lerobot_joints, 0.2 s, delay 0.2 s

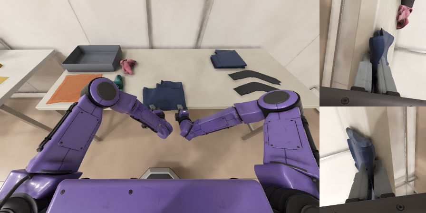R joints 96 33 40 119 -161 -91 69, 536 -131 830, 94 7 -34, -34 0 -94, 11. L joints 101 -8 40 99 -102 -113 88, 534 51 831, 89 34 -32, 34 0 94, 11. Torso joints 713. Base. Head 0 54. Camera 123 0 1419, 58 0 -81, 0 -100 0
{"right_j1.pos": 96.0, "right_j2.pos": 32.7, "right_j3.pos": 40.5, "right_j4.pos": 119.4, "right_j5.pos": -160.9, "right_j6.pos": -90.8, "right_j7.pos": 68.5, "right_grip.pos": 12, "left_j1.pos": 101.1, "left_j2.pos": -7.8, "left_j3.pos": 39.6, "left_j4.pos": 99.4, "left_j5.pos": -102.3, "left_j6.pos": -112.8, "left_j7.pos": 88.3, "left_grip.pos": 12, "t1.pos": 712.8, "forward.pos": 0.0, "left.pos": 0.0, "turn_left.pos": 0.0, "pan.pos": 0.0, "tilt.pos": 54.5}

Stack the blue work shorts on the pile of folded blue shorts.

{"right_j1.pos": 96.2, "right_j2.pos": 33.0, "right_j3.pos": 40.6, "right_j4.pos": 119.8, "right_j5.pos": -160.7, "right_j6.pos": -90.9, "right_j7.pos": 68.2, "right_grip.pos": 6, "left_j1.pos": 100.9, "left_j2.pos": -7.3, "left_j3.pos": 40.0, "left_j4.pos": 99.6, "left_j5.pos": -102.4, "left_j6.pos": -113.3, "left_j7.pos": 88.1, "left_grip.pos": 6, "t1.pos": 724.4, "forward.pos": -0.2, "left.pos": 0.0, "turn_left.pos": 0.0, "pan.pos": 0.0, "tilt.pos": 54.3}
